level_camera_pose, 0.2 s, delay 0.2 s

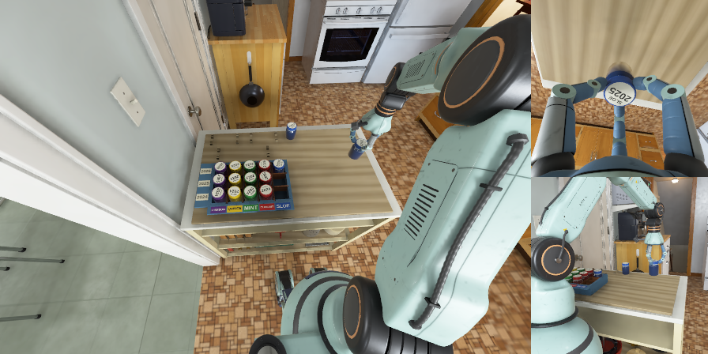R 376 517 477, 0 100 1, 20 -1 98, 41, tips 0 -28 146, 25 15 146, -25 14 146. Base. Head -4 58. Camera 684, 0 85 53, 100 0 0
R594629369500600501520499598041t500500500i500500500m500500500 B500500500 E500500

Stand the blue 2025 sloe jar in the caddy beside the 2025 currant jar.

R572624362500600500520500598026t500521491i474485486m525485487 E500499
